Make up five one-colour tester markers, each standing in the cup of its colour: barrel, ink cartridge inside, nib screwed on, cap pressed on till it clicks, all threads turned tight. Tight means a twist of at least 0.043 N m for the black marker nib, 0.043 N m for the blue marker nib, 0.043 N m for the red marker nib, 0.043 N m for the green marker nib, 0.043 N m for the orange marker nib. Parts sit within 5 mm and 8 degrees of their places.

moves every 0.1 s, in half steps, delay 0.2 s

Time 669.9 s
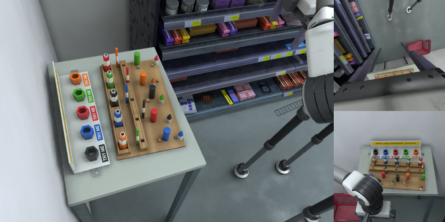C556 R598628405500600501526501404110e583592318

hold
B503498500
B509492500
B519484500
B529476500
B537469500
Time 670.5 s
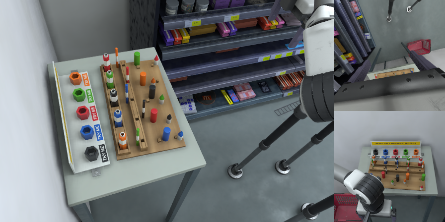C556 R595627407500600501526501404110e578592320

B542464500
B545461500
B546461500
B545462500
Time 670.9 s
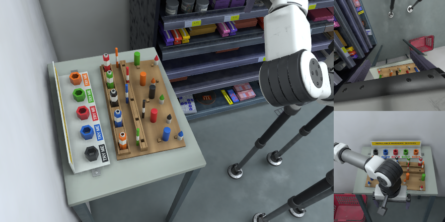C556 R574628416500600501526501404110e558592330

B542464500
B537468500
B530474500
B522482500
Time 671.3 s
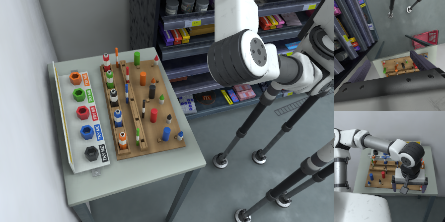C556 R552628426500600501526500404110e537592339

B513490500
hold
hold
hold
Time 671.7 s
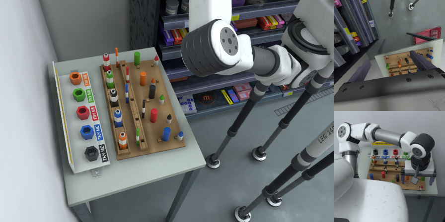C556 R544628430500600501526500404110e529592343

hold
hold
hold
hold
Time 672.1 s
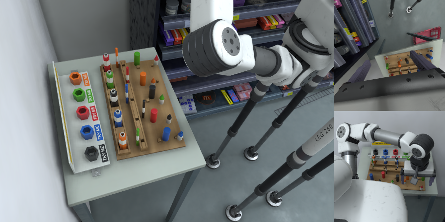C556 R545628429500600501526501404110e529592343

R485498494500498500460
R468500487500496500460
R440514475500494500460
R417528466500492500500
R406538461500490500460
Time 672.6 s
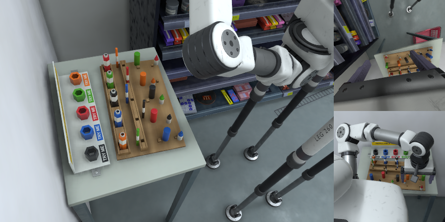C556 R540628428500600501528501404109e529595340

R403542461500488500460
R403544461499488502463
R403546461499490502500e512514472
R404550462499490502500e517498475
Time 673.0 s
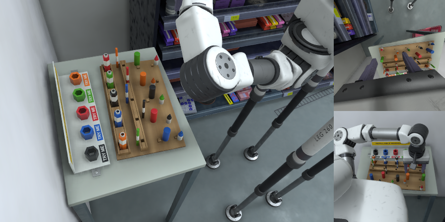C556 R520636420501600501536500407070e529604332

R404550462499490502500e509506484
R404552462500488500500
R404554462502488501500
R406556463500490503500
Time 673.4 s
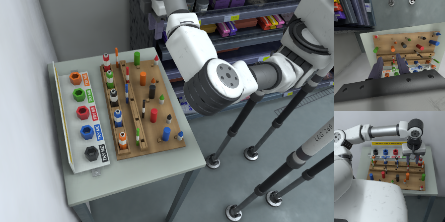C556 R500646412501600500542500409036e531607329

R409558466499490502500
R413562468499490502500
R419564470499490502500
R440558477499492502500
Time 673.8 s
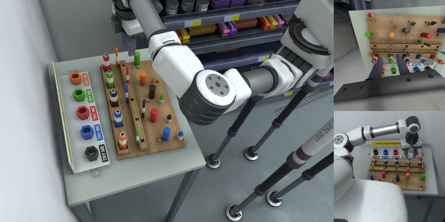C556 R481658404501600500550500413036e528614329

R465548487500494503500
R485528497
R496512499
R500504500500500500500
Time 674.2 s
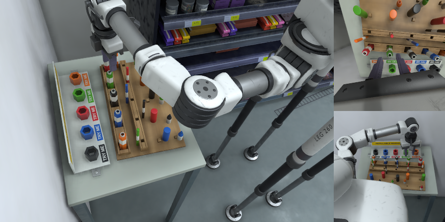C556 R470670400500600500554500416036e526619330

hold
hold
hold
R500510500500502500500
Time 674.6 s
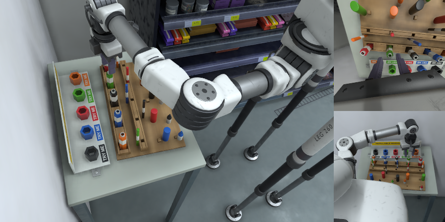C556 R469671400500600500554500416036e526619330

R501522498
R501540498
R501550498
R500546500
R500530500500500500473
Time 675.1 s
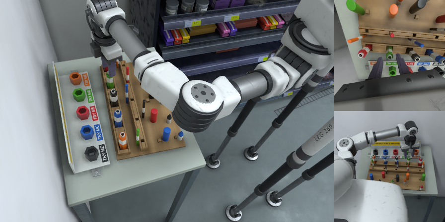C556 R470677400500600500553500415036e526623329

R500516500
R500506500
hold
R500500500
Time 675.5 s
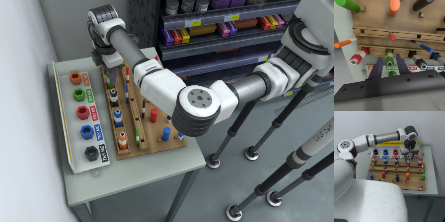C556 R470683400500600500553500415026e526625329

hold
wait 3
R500486500
R500470500500502500500
R496442499500506500500
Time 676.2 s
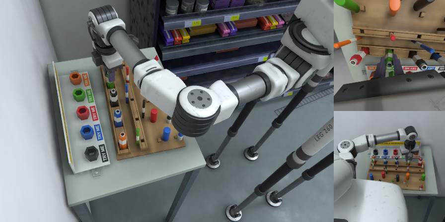C556 R470682400500600500553500415019e526625329

R489424495500510500500
R469418485500512500500
R448430473500514500500
R428456464500516500500
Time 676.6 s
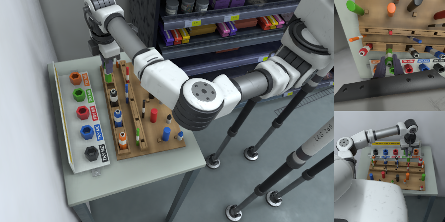C556 R467667399500600500548500412019e526618331

R419486458500518500500
R421518459500518500500
R429540465499516502500
R454548478499510502500
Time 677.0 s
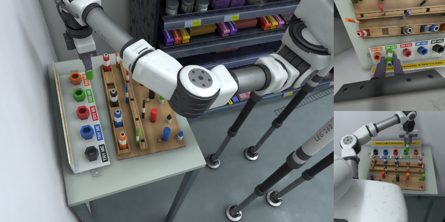C556 R451663391501600501537500407019e523617337

R480544491499506502500
R495528497
R500514500
hold
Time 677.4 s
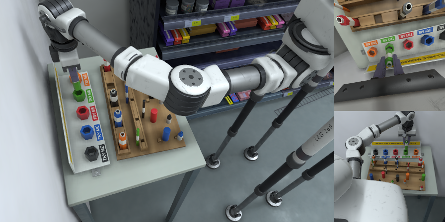C556 R445671388500600500532500405019e521621340

R500502500
hold
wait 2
R500506500
R501514498
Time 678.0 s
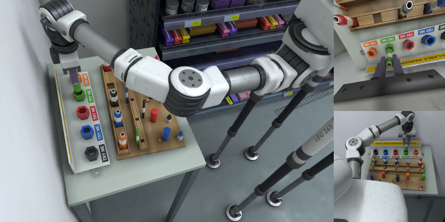C556 R445672388500600500532500405019e521621339

R501520498
R500522500
R500526500
R500532500
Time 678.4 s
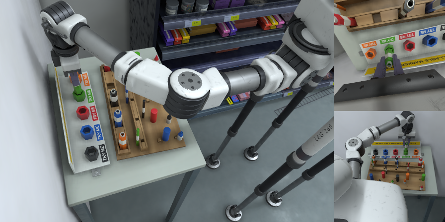C556 R445675388500600500532500405019e521623339

R500530500
R500522500
R500512500
hold
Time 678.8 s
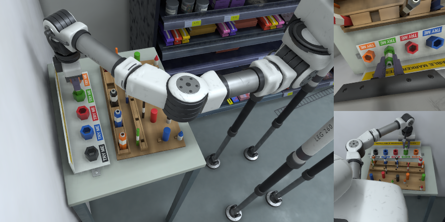C556 R445681388500600500532500405019e521626338

hold
hold
R500498500500502500517
hold
hold
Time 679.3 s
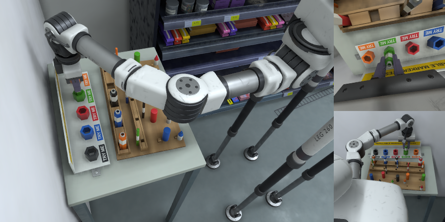C556 R445682388500600500531500405019e521626338

hold
hold
hold
hold
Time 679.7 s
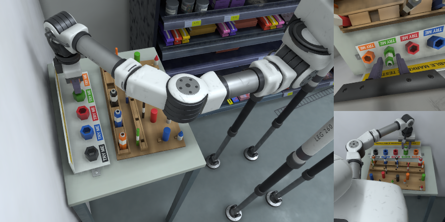C556 R445682388500600500531500405036e521626338

hold
R500488500500502500500
R501470498500504500500
R508442499500508500500
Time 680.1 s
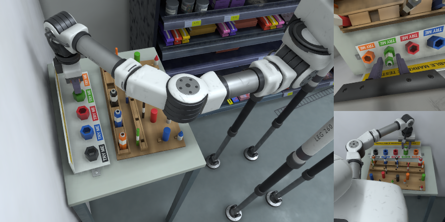C556 R445681388500600500530500405036e521626338

R521424495500512500500
R541422490500516500500
R562434485500516500500
R579466482501516498500
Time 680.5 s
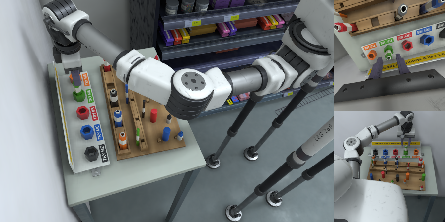C556 R449667386499600500522500403036e523619335

R590498480501516498500
R590526480501516498500
R581542481500514500500
R555548487500512497500
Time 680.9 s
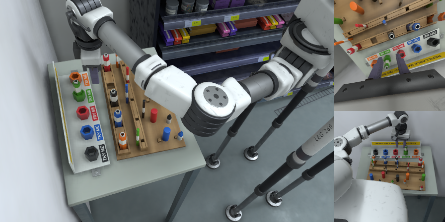C556 R467664382499600500511500401036e533617321

R529542493500508497500e515528479
R510528500
R504514501
R500504500
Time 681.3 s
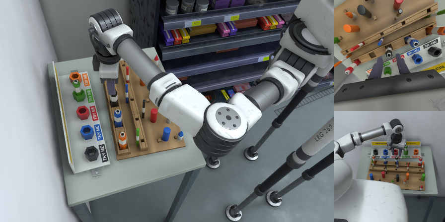C556 R474673380500600500505500400036e537622315

hold
hold
hold
R500508500
R500518500
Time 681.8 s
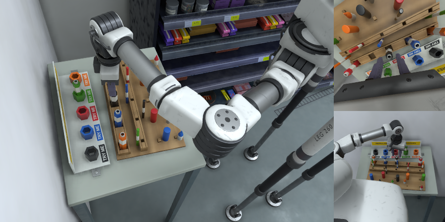C556 R474673380500600500505500400036e537622315

R500532500
R500540500
R500536500
R500524500500500500473
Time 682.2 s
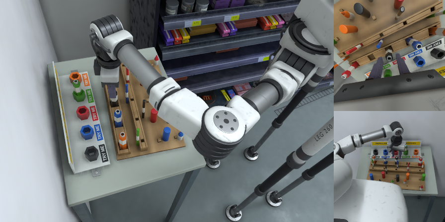C556 R475678380500600500505500400036e537625315

R502512501
R500506500
R500502500
hold
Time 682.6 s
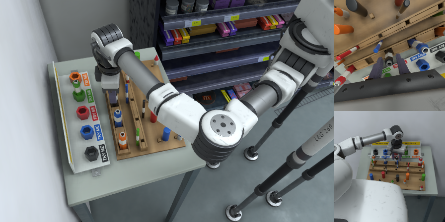C556 R475682381500600500505500400036e537627315

hold
hold
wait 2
R500484500
R498462499
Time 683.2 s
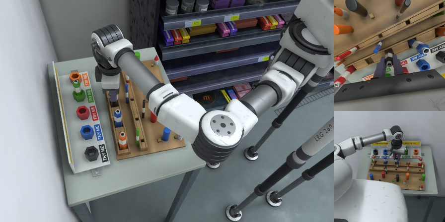C556 R475683380500600500505500400019e537627315

R497432490500496500500
R496414478500490500500
R488416450500486500500
R481434423500486500500
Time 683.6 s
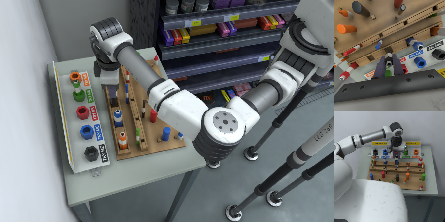C556 R474673379500600500507500400019e538621315

R475462404500486500500
R473484396500486500500
R473504393500484500500
R473518393500484500500
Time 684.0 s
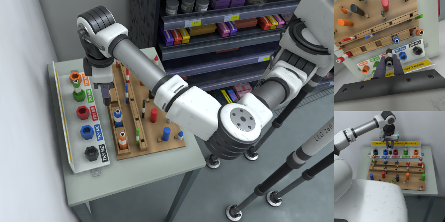C556 R470661363500600500517500401019e544616310

R475530397500486500500
R477538408499488502500
R483540437499490502500
R491538467497494500500
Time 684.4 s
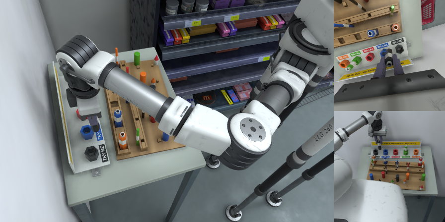C556 R464665341500600501528501404019e547620307

R498524489
R500510497
hold
hold
